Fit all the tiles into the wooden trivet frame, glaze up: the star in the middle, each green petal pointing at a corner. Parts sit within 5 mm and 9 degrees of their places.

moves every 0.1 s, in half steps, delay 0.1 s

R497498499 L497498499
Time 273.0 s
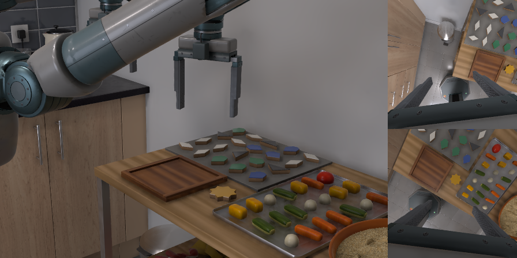C519 R507596559500600500589500455128e510515475 L439590648500600500589500455128e355535656

R497494499 L497496499
R497486499e503488505 L497488499e504492498
R497474499e502476504 L497474499e502478499
R496462497e503462505 L495460498e503464501
R496450497e502452504 L495450498e503456501
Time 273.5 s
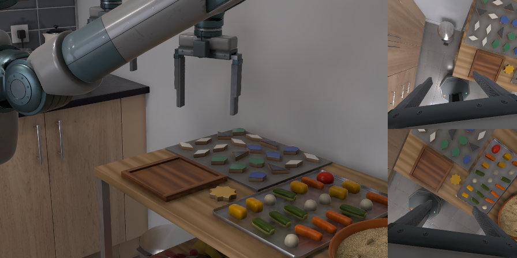C519 R507594559500600500589500455128e510513475 L439589648500600500589500455128e355533655

R496440497e500444504 L495440498e504448498
R497432499e498442505 L497434499e505444497
R497438499e500444504 L497438499e505446497
R496440500e500446504 L497440499e505448497
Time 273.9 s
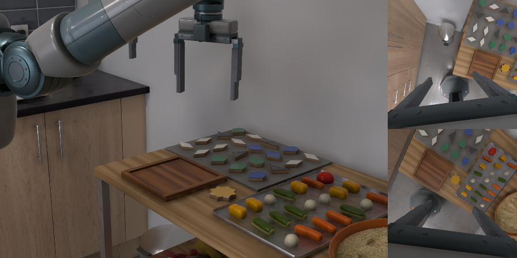C519 R507585559500600500589500455128e510504474 L439579648500600500589500455128e355524655

R495448498e501450506 L497448499e504452498
R497450499e503452505 L497452499e504454500
R496450497e503450505 L497452499e504454500
R497448499e503448505 L497448499e504452500
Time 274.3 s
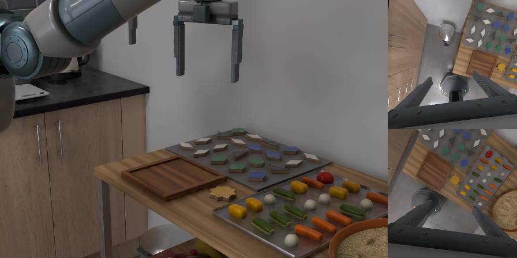C519 R507575559500600500589500455128e509494474 L439569648500600500589500455128e355514655

R496446497e501446506 L497446499e504450500
R497442499e501446506 L495442498e504448498
R496446497e503448505 L495446498e504452498
R496446500e503448505 L495446498e504452498
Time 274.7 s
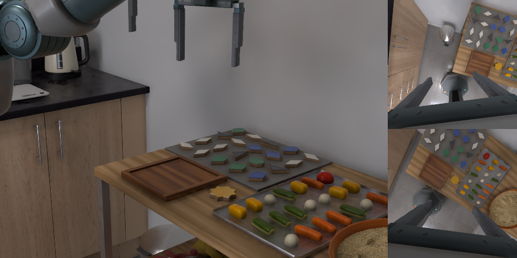C519 R507566559500600500589500455128e509485474 L439560648500600500589500455128e355505655

R495450498e503450505 L497450499e504454500
R497448499e503448505 L497448499e504452498
R497448499e503448505 L497448499e504452500
R497446499e503448505 L496446497e504450498
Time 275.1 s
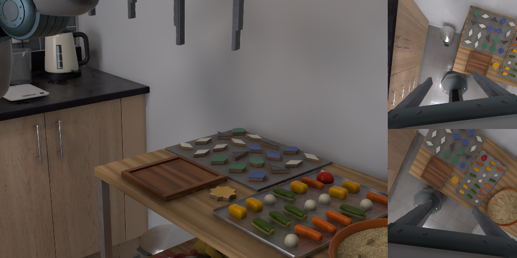C519 R507556559500600500589500455128e510476474 L439551648500600500589500455128e355496655

R496450497e503450505 L496450497e504452500
R496458497e505452506 L496458500e503456501
R495470498e505464506 L496472500e503470501
hold
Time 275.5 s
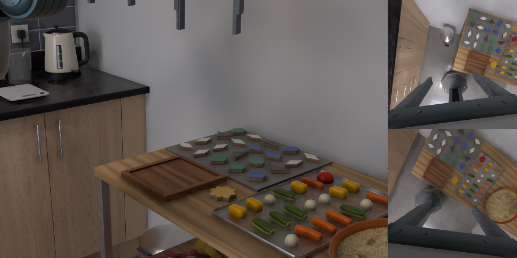C519 R507548559500600500589500455128e510467474 L439542648500600500589500455128e355487655

hold
L497496499
hold
hold
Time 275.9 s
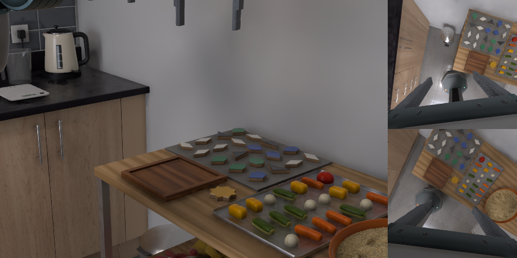C519 R507546559500600500589500455128e510465475 L439541649500600500589500455128e355485656

hold
hold
R497496499 B500499496
B501498488
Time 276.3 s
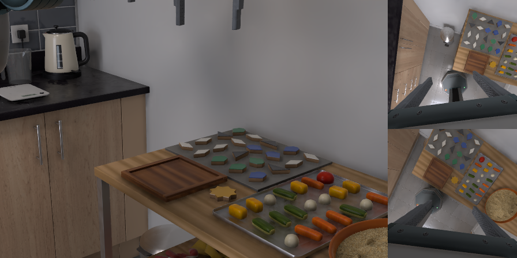C519 R507546558500600500589500455128e510465474 L439540648500600500589500455128e355485656

B501496479
B502494471
B502492463
B503490455
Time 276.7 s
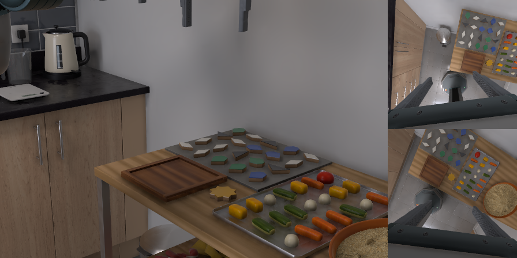C519 R511546548500600500586500449128e509465466 L450540642500600500586500449128e365485655

B503489448
B503488441
B503486435
B503485431
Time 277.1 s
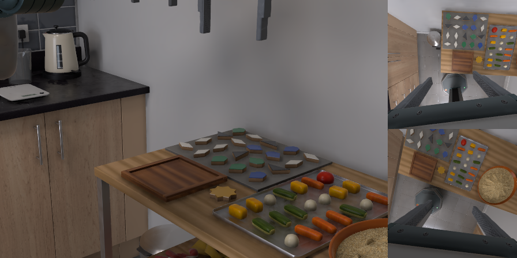C519 R519546522500600500576500435128e504465442 L475540625500600500576500435128e390485652

B503485427
B504484422
B504483419
B504483418
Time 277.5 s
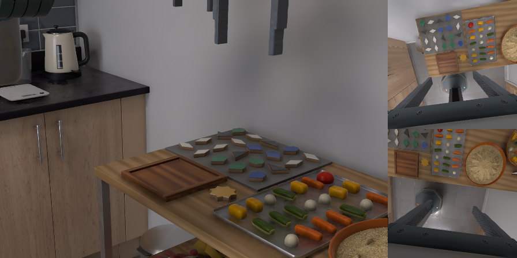C519 R522546484500600500560500420128e490465411 L502540594500600500559500420128e425485641

B504483418
B504482418
B504482419
B503483421
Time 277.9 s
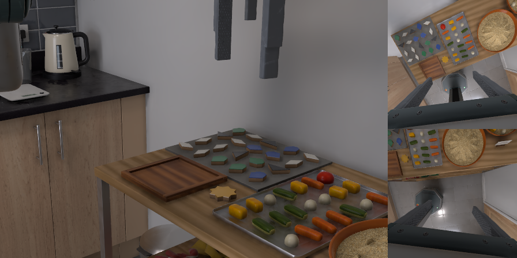C519 R517546443500600500538500408128e467465380 L524540555500600500538500407128e461485619

B503484424
B503485428
B504486432
B503487438
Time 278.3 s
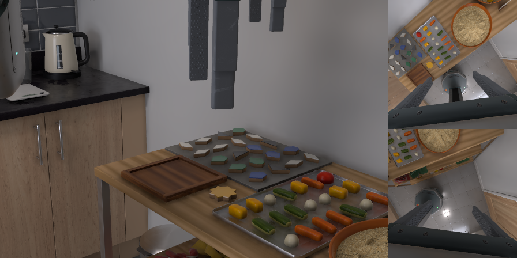C519 R502546408500600500516500401128e439465358 L535540515500600501516501401128e488485591

B503489444
B503490451
B502491458
B502493466
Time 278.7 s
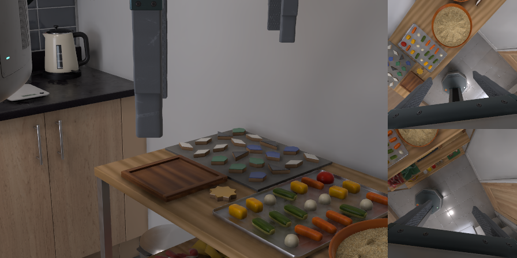C519 R487546385500600500500500400128e416464346 L537540486500600501500501400128e504485567

B501495474
B501496482
B501498491
hold
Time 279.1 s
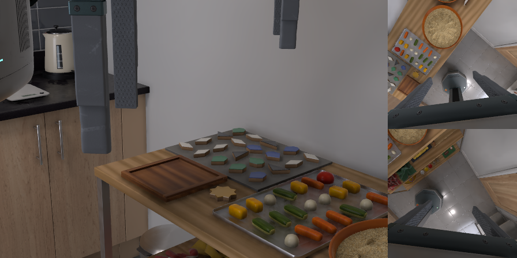C519 R479546376500600500493500400128e403464341 L536540473500600501493501400128e510485554

hold
hold
hold
hold
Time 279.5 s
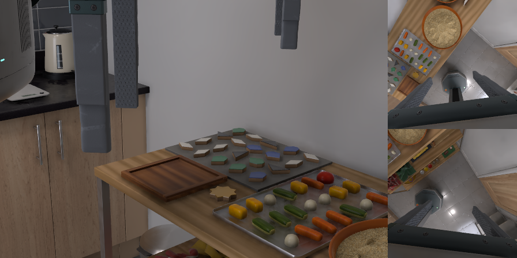C519 R480546377500600500493500400128e403464341 L536540474500600500493500400128e510485554

hold
hold
hold
L497500508
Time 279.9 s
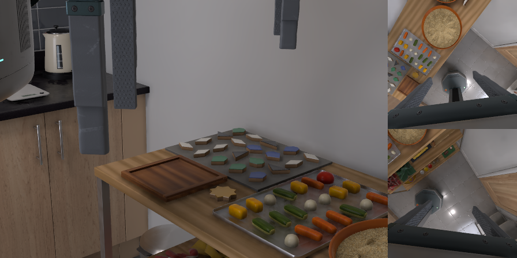C519 R479546376500600500493500400128e403465341 L536540473500600500493500400128e510485554

L492510530
L488524559499500498460
L481544595499500498460
L477558624498498501460
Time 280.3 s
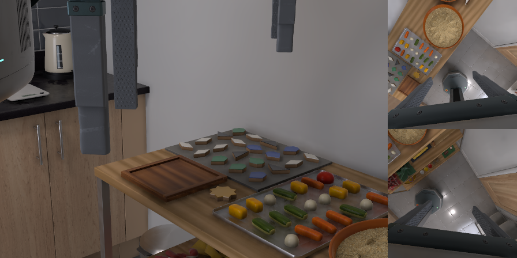C519 R479546376500600500493500400128e403464341 L535543479501600500493500400111e511486558

L475568638499498503482e487540632
L475570640e480546631
L474574636e473548626
L475576634e466554625
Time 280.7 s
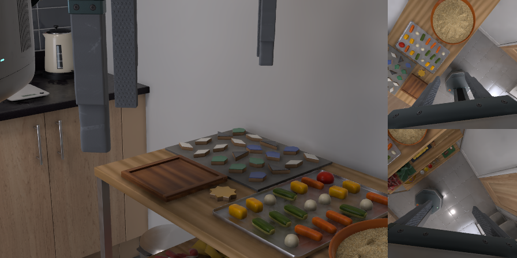C519 R479546377500600500493500400128e403465341 L531555503500600499493499400077e509493582

L474580632e459554619
L476582631502498499500e451552616
L475588629
L476592627
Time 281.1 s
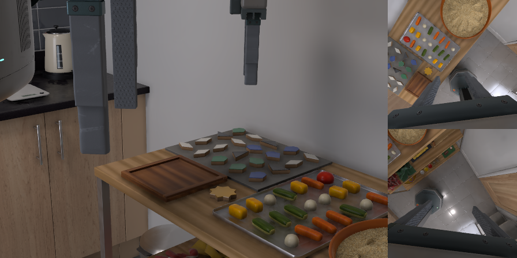C519 R479546376500600500493500400128e403465341 L527570526500600500494500400077e501502605

L476596622
L479600619
L479604614500498500500
L479610610e433550569
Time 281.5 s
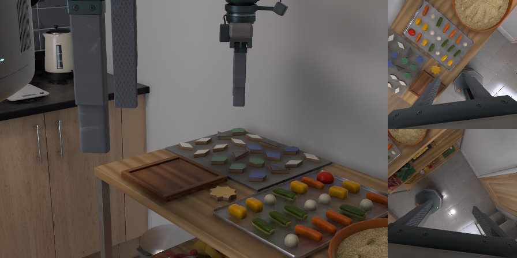C519 R479546377500600500493500400128e403465341 L524588548500600500494500400077e490513623

L480616602
L483620594
L483628586
L486632578500498500500
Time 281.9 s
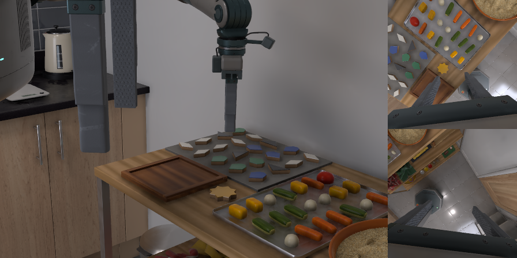C519 R479546377500600500493500400128e403465341 L521609566500600500495500400077e478522635

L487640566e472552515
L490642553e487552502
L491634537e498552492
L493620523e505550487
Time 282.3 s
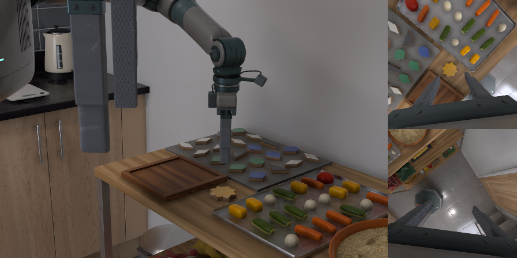C519 R479546377500600500493500400128e403465341 L519635577499600499496499400077e472532639

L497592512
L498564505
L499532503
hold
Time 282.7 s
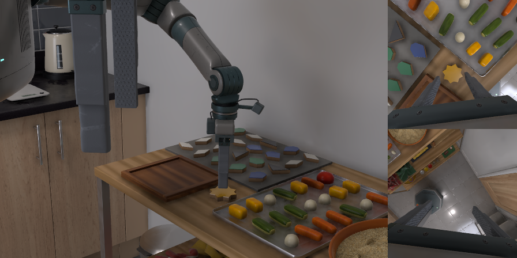C519 R480546377500600500493500400128e403465341 L519651579500600500496500400077e472540637

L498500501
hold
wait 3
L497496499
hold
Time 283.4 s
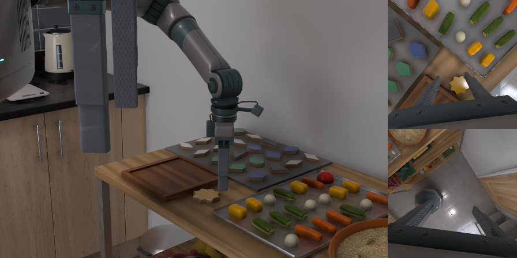C519 R479546377500600500493500400128e403465341 L519652579500600500496500400077e472541637

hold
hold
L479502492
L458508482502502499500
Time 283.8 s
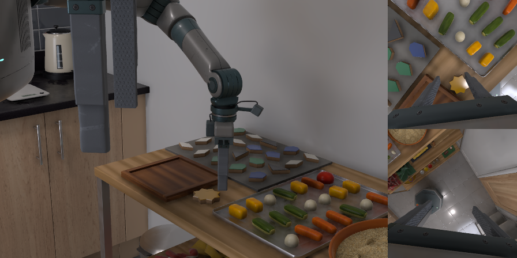C519 R479546377500600500493500400128e403465341 L518651579500600500496500400077e472541637

L442512476
L442514476
L459518484
L479526492
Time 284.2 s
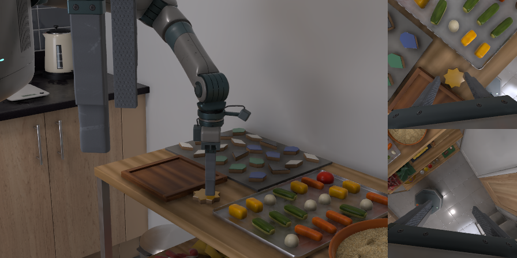C519 R479546377500600500493500400128e403465341 L509654575501600500495500400077e471542637

L494528496
L500524500
hold
L498506501500500500487
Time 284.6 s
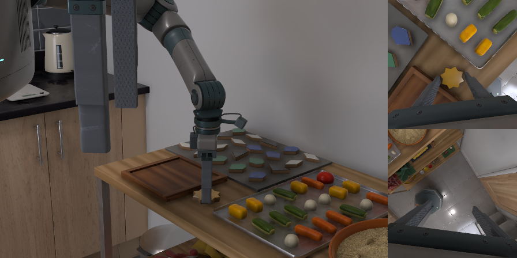C519 R480546377500600500493500400128e403465341 L508658574500600500495500400077e471545636

hold
hold
hold
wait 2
L498484501
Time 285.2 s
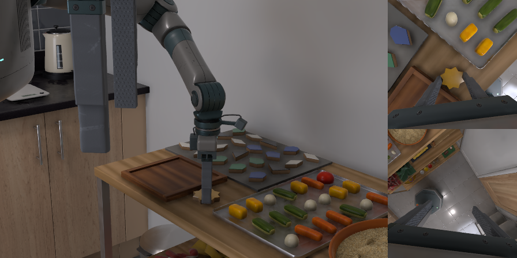C519 R479546377500600500493500400128e403465341 L508659574500600500495500400069e471546636

L498470501
L498460501e501476506
L493458503
L474458519500502500500
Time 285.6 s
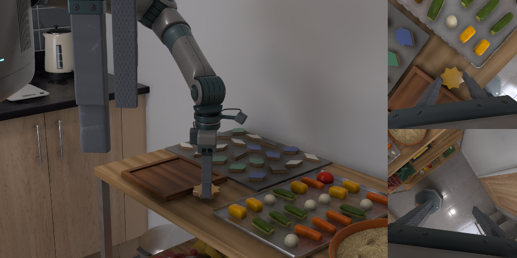C519 R479546377500600500493500400128e403465341 L508654575500600500495500400069e471544637

L445460539
L411476569500504500500
L387492589
L371504601498504501500
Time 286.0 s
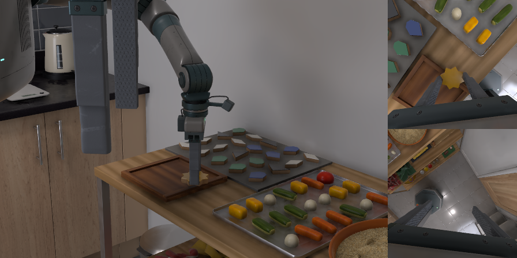C519 R480546376500600500493500400128e403465341 L498648583501600501493501400069e462539644

L373508600500504500500
L398508579500504500500
L430508553
L464504526501502502500
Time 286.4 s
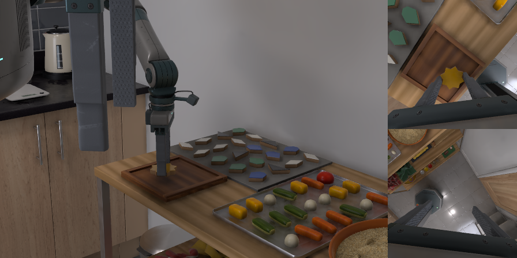C519 R479546377500600500493500400128e403465341 L477650599501600500491500400069e440533655

hold
hold
L498498501
hold
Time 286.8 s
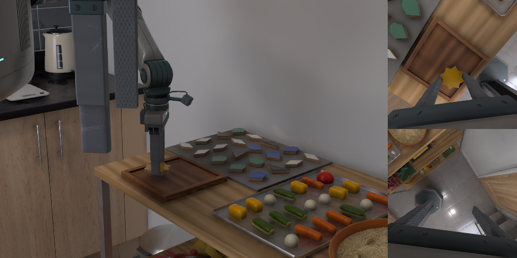C519 R480546377500600500493500400128e403464341 L475651601500600500490500400069e436532656

hold
hold
L521500508
L543502515
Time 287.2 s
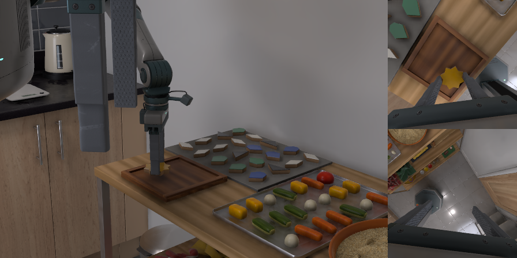C519 R479546377500600500493500400128e403464341 L474651601500600500490500400069e436532656

L559500521
L557500522499498498500e525498493
L538498515
hold
